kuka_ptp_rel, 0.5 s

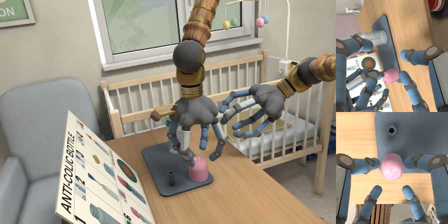R joints 39 107 -142 86 120 -43 173, 726 -405 92, 0 0 -100, -84 -55 0, 71, tips 0 -45 179, 46 0 179, 0 46 179, -46 0 179. L joints -19 73 -109 87 14 -67 143, 545 -451 109, 65 -50 -57, -75 -32 -58, 77, tips 0 35 179, 62 0 179, 0 -62 179, -35 0 179. Torso joints 406. Camera 1083 145 497, -42 -83 -38, -86 49 -12

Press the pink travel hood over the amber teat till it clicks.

R: PTP_REL {A1 -0.04, A2 -0.27, A3 -0.03, A4 -0.26, A5 -0.10, A6 0.02, A7 -0.06}
R: GRIP(71.2)
